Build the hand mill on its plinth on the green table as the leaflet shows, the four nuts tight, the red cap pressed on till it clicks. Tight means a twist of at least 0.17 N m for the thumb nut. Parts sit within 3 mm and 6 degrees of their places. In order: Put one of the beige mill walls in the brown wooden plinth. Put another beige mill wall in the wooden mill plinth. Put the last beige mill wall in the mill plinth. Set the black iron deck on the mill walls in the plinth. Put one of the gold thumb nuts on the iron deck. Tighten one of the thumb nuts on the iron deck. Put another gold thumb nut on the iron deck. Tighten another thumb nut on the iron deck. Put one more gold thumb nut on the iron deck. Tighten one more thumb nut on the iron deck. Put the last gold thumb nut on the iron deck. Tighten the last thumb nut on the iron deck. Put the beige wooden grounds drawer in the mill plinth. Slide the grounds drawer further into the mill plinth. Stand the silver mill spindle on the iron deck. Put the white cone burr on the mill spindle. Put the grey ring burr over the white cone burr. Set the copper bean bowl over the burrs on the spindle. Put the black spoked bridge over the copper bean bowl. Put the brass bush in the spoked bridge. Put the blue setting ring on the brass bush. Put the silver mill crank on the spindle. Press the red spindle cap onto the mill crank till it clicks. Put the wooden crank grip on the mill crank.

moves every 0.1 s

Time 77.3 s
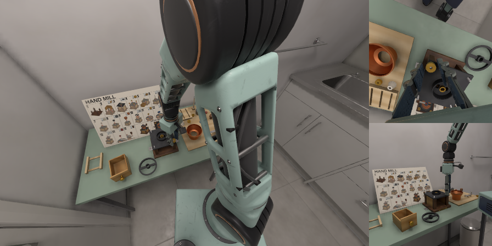C550 R484643337499600501441500419036e506507283

R500498500
R500492500
R503485501500498500500
R512480504500488500500
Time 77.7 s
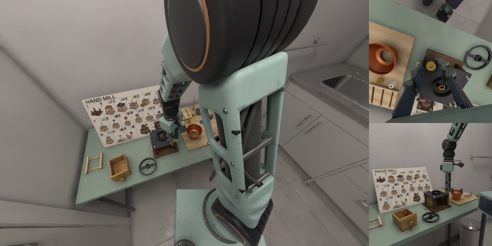C550 R485640337500600501442500418036e508506281

R523478507500477500503
R534484511500466499503
R540493512500459499500
R543500513500456499500
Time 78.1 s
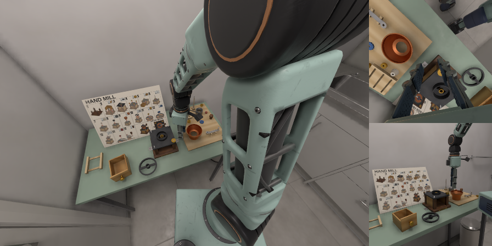C550 R498633341500600501485501401039e516504279

R544503513500456499500
R544505513500456499500
R543508514500456499500
R542510514500455499500
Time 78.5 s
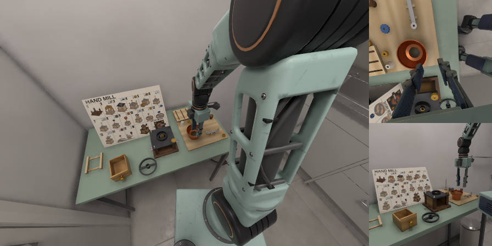C550 R517635346500600501548501412039e522504283

R542511513500456499500
R542512513500456499500
R544514513500455499500
R543516513500456499500
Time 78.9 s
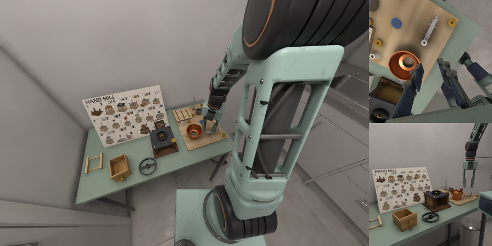C550 R533640351500600501588501453039e529507292

R543517513500455499500
R542519513500456499500
R541521512500457499500
R537523510500461500500
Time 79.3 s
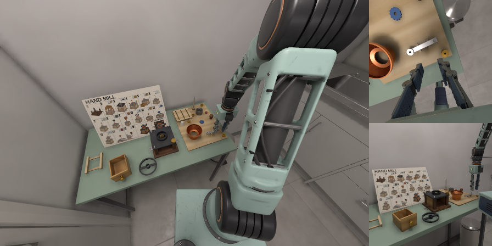C550 R554649356501600500597499525039e540513301

R532523509501467500500
R522520507501478500500
R511515504500487499500
R504508501
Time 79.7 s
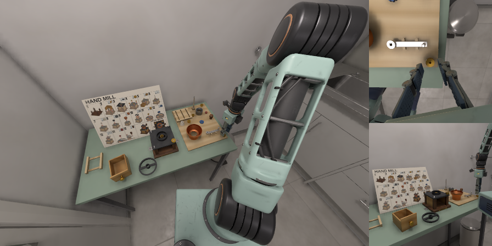C550 R564657359500600500582500557039e550519308

hold
R500500499501500500500
R500500500
hold
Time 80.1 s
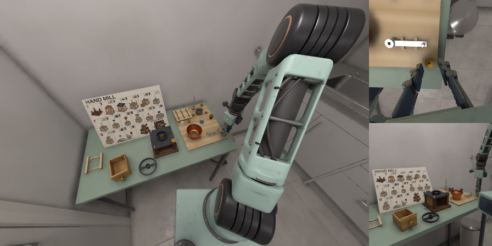C550 R564658359501600501581499559039e550519308

hold
hold
hold
R500501500
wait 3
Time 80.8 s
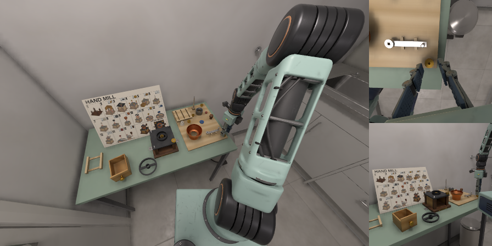C550 R564658359501600501581499559039e550519308

R499504500
R498509499
R498514499
R498515500
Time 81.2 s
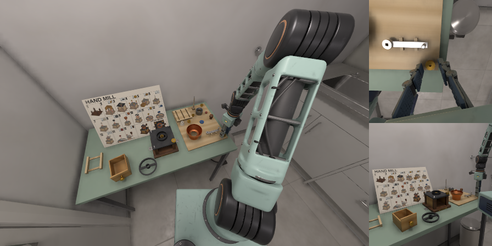C550 R564663359501600501581499559039e550521310

R499510500
hold
hold
R500500500500500500461
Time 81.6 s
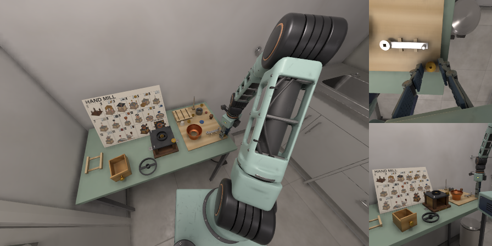C550 R563664359501600501581499559039e551522312

R500500500
hold
hold
hold
